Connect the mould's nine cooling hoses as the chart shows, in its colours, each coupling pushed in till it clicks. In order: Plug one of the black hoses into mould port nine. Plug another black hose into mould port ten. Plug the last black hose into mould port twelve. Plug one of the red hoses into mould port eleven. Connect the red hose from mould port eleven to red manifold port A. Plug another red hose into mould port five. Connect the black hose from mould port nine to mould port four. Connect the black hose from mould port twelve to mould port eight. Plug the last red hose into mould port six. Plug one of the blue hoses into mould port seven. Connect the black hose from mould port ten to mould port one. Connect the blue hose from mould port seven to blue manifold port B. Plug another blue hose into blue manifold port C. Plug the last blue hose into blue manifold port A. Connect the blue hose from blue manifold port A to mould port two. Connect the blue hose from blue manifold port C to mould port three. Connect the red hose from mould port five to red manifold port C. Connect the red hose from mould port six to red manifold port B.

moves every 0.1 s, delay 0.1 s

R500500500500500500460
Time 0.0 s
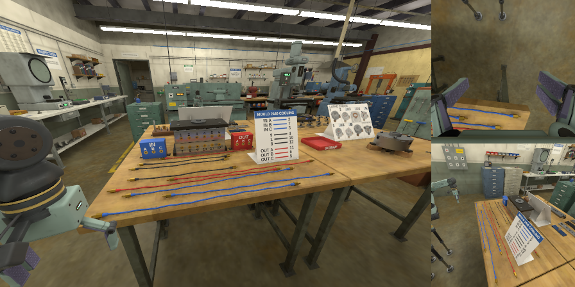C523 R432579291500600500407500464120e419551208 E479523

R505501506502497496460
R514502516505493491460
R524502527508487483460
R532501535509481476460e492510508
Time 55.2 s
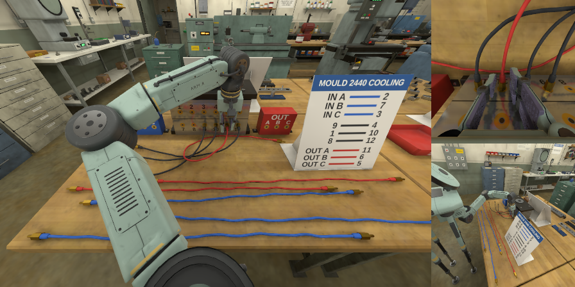C541 R511585372499598517400500499026e442547309 E486541

hold
R500495495
R501485487
R504477480500503500500
R509474476500509501500
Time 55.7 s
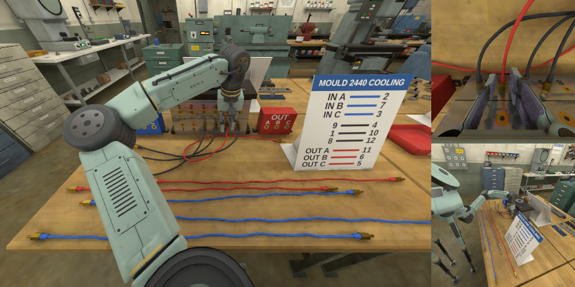C541 R512582370499598517400500499026e441546308 E486541

R513480482500514501500e503491497
R517491492500518501500e507497504
R519500500501519501500e508504509
R520503502501520501500e509507511
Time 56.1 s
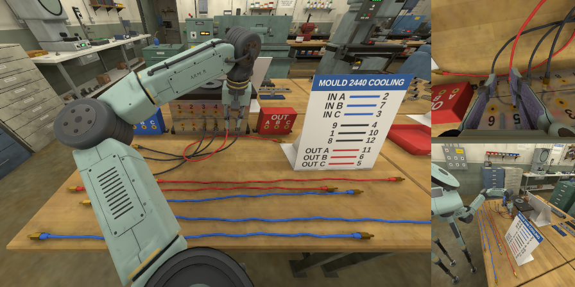C541 R517574363501598518401498517026e442543308 E486541

R519502501501520500500e509507511
R519502501501520500500e510506511
R519502502501520501500
R519502502501520501500
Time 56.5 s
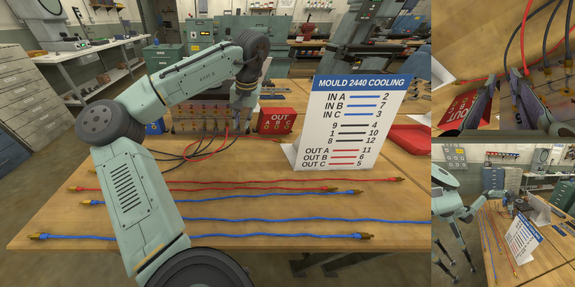C541 R525575363506598518411497545026e446546312 E486541

R519502502501519501500
R519503502501519500500
R520502501501520500500
R519502501501520501500e512503508
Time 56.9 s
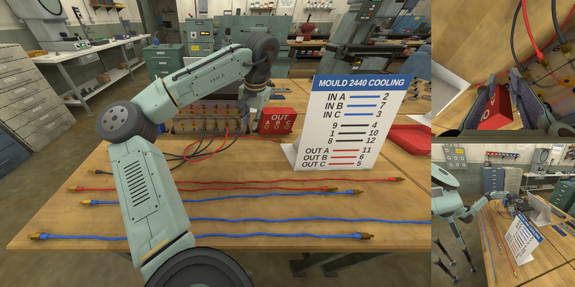C541 R533576364510598517428495569026e451549317 E486541

R518502501501519501500
R519502501501519501500
R519502502501519500500
R519502502501519500500
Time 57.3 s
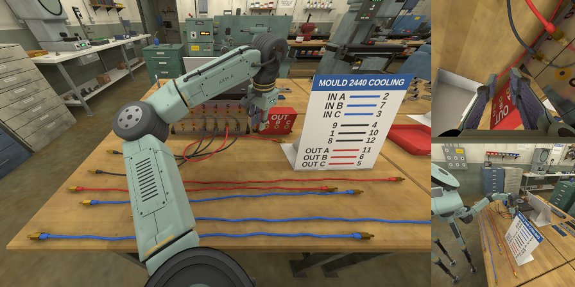C541 R541577365513598515451493587026e457551321 E486541

R519502501502520501500
R519503501502520501500e514503507
R519502501501519500500e514501506
R519502502501519500500
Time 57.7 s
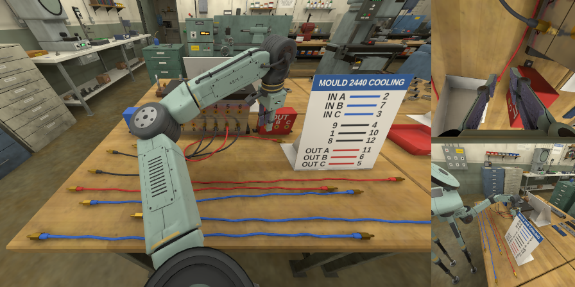C541 R549578365516598512478491597026e463553325 E486541

R519504502501519501500
R519507502501519501500
R517513501501515500500
R512521502501508500500
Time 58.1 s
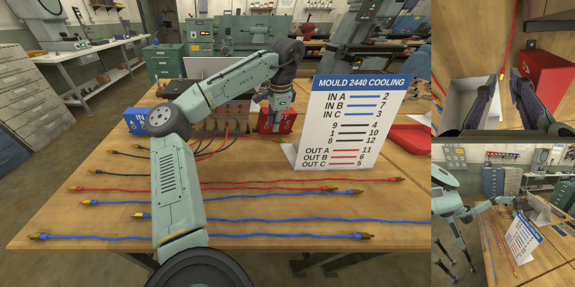C541 R558579366518598508507490599026e470555328 E486541

R506519502501503500500
R503510501
hold
R500500500500500500500
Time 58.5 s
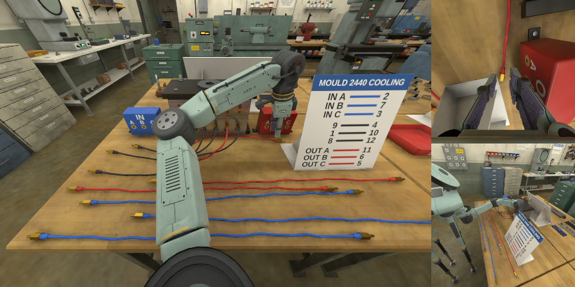C541 R561586367519598508514489598026e472559330 E486541

hold
R501504500
R502512500500501500500e497504500
R503519501e498507501
R503521501e499510502
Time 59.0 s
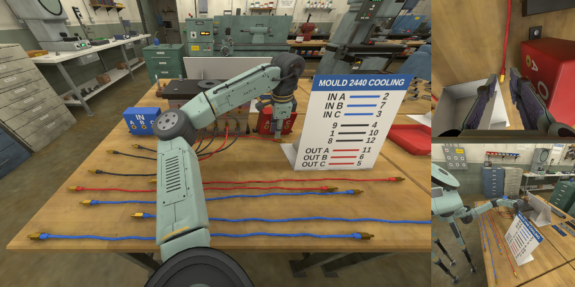C541 R562589367519598508515489598026e472560330 E486541

R503520501e499510502
R502515501
R502509501
R501504500
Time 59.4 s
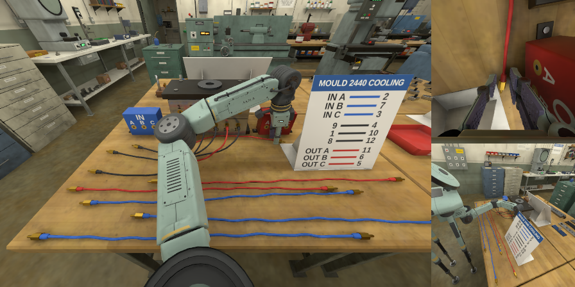C541 R563597367519598508515489598026e472564330 E486541

R501504500500500500474
hold
hold
hold
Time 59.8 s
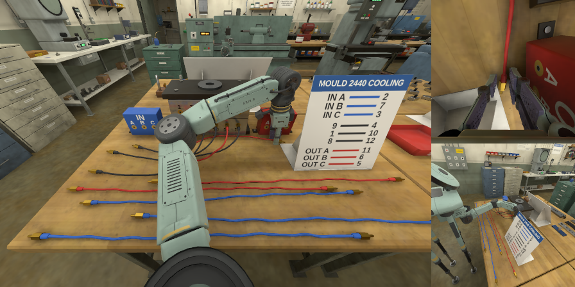C541 R563597367519598507516490598022e472564331 E486541

hold
hold
hold
hold
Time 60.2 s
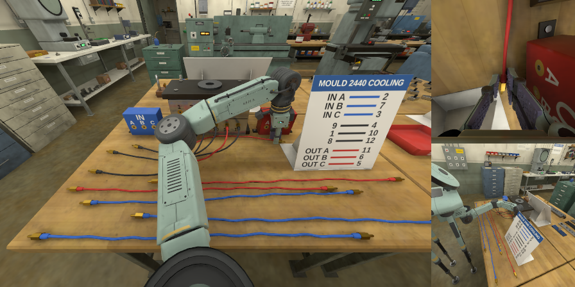C541 R563597367519598507515490598015e472565331 E486541

hold
hold
R497491500500499500500
R495481499500498500500
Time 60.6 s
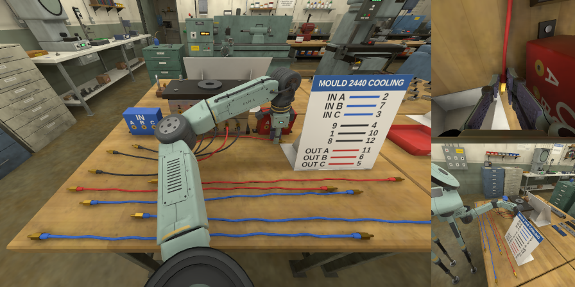C541 R563597367519598507515490598014e472565331 E486541

R494479497499493499500
R493484497498487499500
R493492497498483499500e493492496
R493496497498482498500e492493496
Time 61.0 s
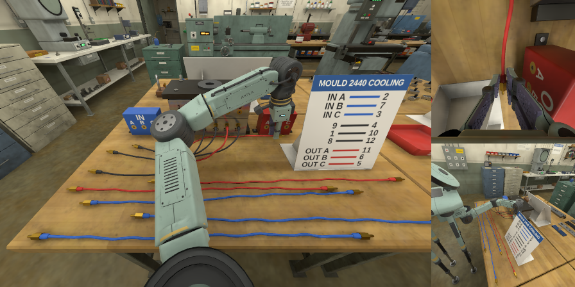C541 R560589366519598509502491600013e470561330 E486541

R494497497497481498500e492494496
R493497498497481499500
R493498497497481499500
R494498497498481498500
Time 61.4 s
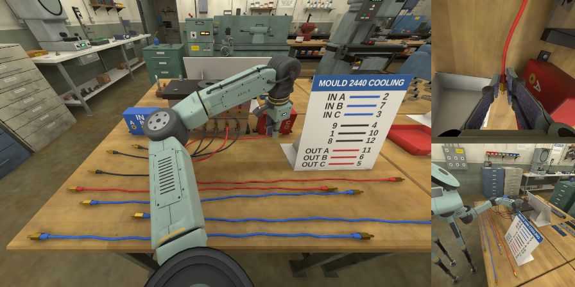C541 R557588365518598510473495596013e467558328 E486541

R494497498498482498500
R493497498497481499500
R494498497497481499500e493493495
R494498497498482498500e493492495
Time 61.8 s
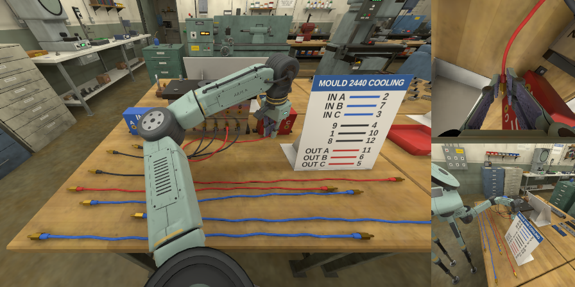C541 R555587364518598512448499585013e464557327 E486541

R494497498498482498500e494494496
R495498499497481498500e496496497
R498499500497481499500e500495498
R500499501498481499500
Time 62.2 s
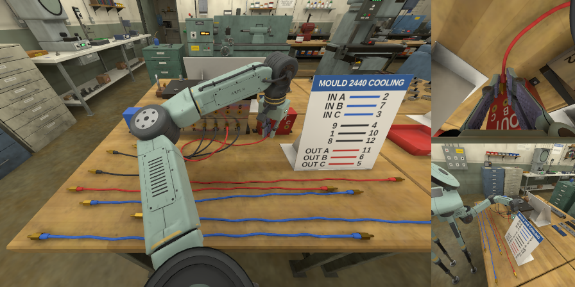C541 R553586363517598513426504568013e462554325 E486541

R501499501498481499500
R502500502498481498500
R502500502498482498500e502492498
R502500502498482498500
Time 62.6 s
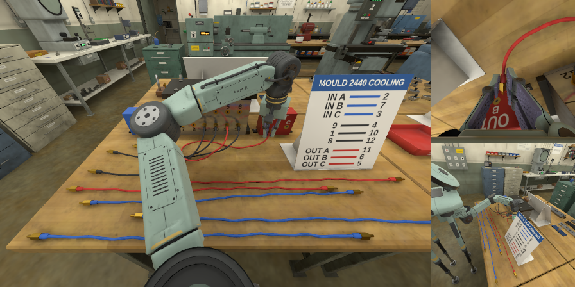C541 R553586364515598515410507544013e463552324 E486541

R502499502498482498500
R502500502497481498500
R501500502497481499500
R501500502498482499500
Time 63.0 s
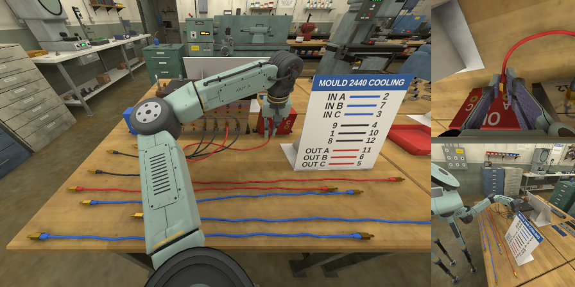C541 R554586365513598515402511518013e464550324 E486541

R503501504499487499500
R503503506499491499500
R502502505
hold
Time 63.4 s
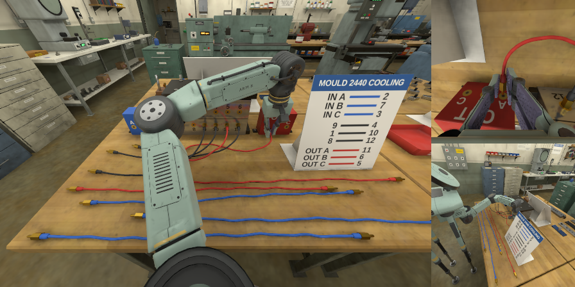C541 R555587367512598515401512500013e466549324 E486541

hold
hold
hold
R500501501498499500500
R499502503497498500500
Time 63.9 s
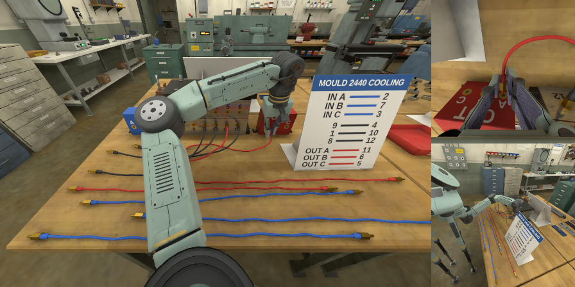C541 R555587367512598515401512500013e466549325 E486541

R499502505498498500500e503497500
R500500508e504497500
R500499509
R500501509
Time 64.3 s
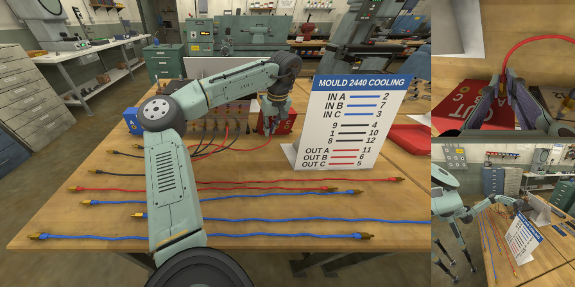C541 R555587369511599512401512497013e468549325 E486541

R500501510
R500501511
R500501511
R499501512
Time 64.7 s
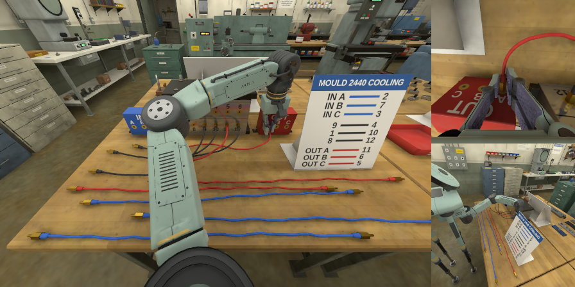C541 R555587372511599511401512497013e470549326 E486541

R499501510
hold
R500501505
R500501502
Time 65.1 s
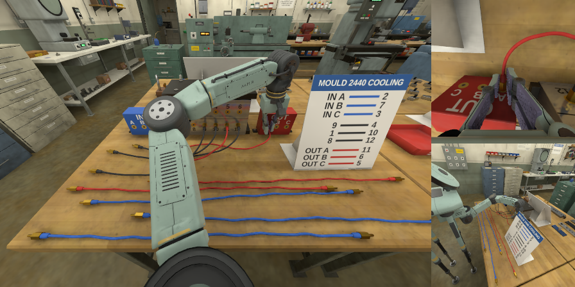C541 R555587373511599510401512497013e470550326 E486541

R499501500
R499500499
hold
hold
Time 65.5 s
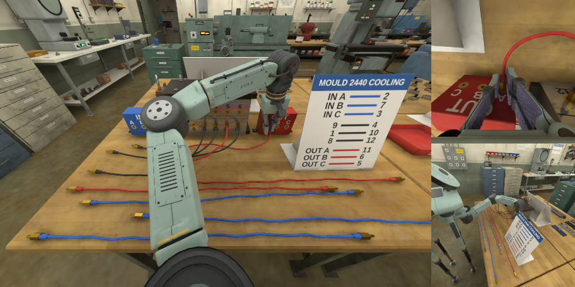C541 R555587372512599512401512497013e469550326 E486541

R500500501
R500500502
R499500501
R499500499
hold
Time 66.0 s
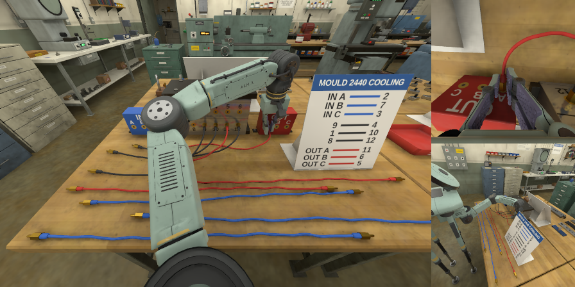C541 R555587372512599512401512497013e469550326 E486541

hold
R500500499500500501513
hold
hold
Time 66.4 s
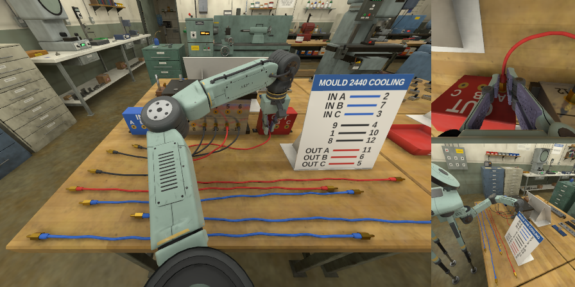C541 R555587372511599513401512498016e469550326 E486541

hold
hold
hold
R500495495
R499486487
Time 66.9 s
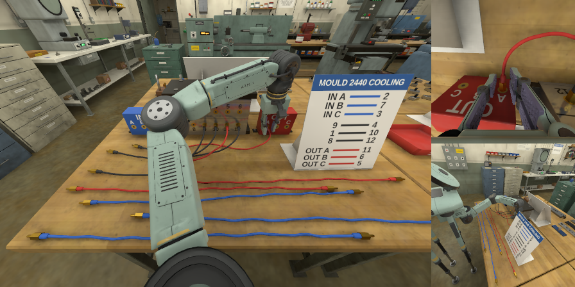C541 R555587372511599513401511497026e469550326 E486541

R493478478499497500500e491485491
R484474470499493499500e481481485
R473479468498488500500e472484481
R463490473497484500500e466491480
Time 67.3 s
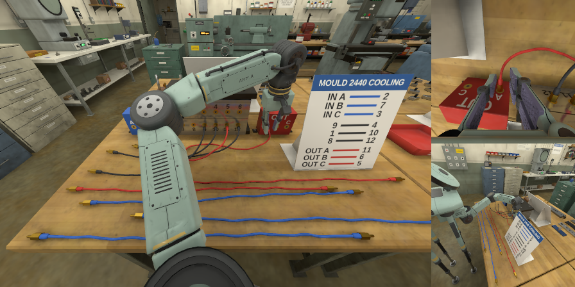C541 R551579363511599513401512492026e465544322 E486541

R457498478497481500500e462496478
R456502480497481500500e464498477
R456503480496481500500e465499475
R456502480497481500500e466498472
